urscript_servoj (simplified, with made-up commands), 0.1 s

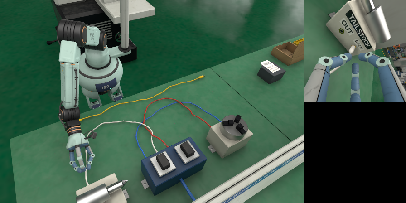R joints 32 41 102 -39 -43 84, 627 -296 90, 91 -10 -41, 11 -89 45, 18, tips 0 -17 146, 15 9 147, -15 9 147. Torso joints 263. Base. Camera 1093 -252 951, -58 34 -74, 48 88 3
servoj([0.5613, 0.7207, 1.7841, -0.6816, -0.7488, 1.4733])
rq_move(222)
set_thumb([0.000, -0.017, 0.146])
set_index([0.015, 0.009, 0.147])
set_middle([-0.015, 0.009, 0.147])
set_torso([0.263])
set_base([0.000, 0.000, 0.0000])

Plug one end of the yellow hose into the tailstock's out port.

servoj([0.5128, 0.6113, 1.9350, -0.4361, -0.6525, 1.3534])
set_thumb([0.000, -0.017, 0.147])
set_base([0.000, 0.000, 0.0003])
